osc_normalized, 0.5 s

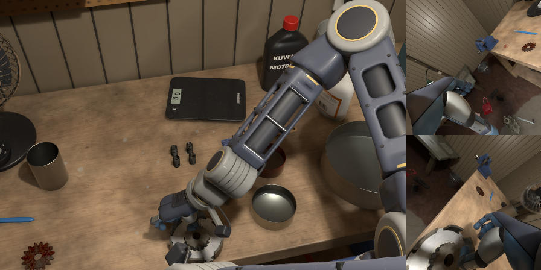R 513 -397 50, -2 0 -100, 97 -25 -2, 27, tips 13 13 92, 13 68 94, 5 37 62, -9 34 55. L 630 -101 273, 0 0 -100, -100 0 0, 81, tips 13 10 103, 18 -89 104, 3 -89 105, -11 -90 102. Camera 557 51 857, -14 -64 -75, -98 21 0

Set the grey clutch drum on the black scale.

[-0.238, 0.099, 0.133, 0.013, -0.037, 0.530, -0.46, -0.002, -0.090, 0.041, -0.003, 0.078, 0.022, 0.000, 0.000, 0.000, 0.000, 0.000, 0.000, 0.000, 0.000, 0.000, 0.000, 0.000, 0.000, -1.00, 0.000, 0.000, 0.000, 0.000, 0.000, 0.000, 0.000, 0.000, 0.000, 0.000, 0.000, 0.000]
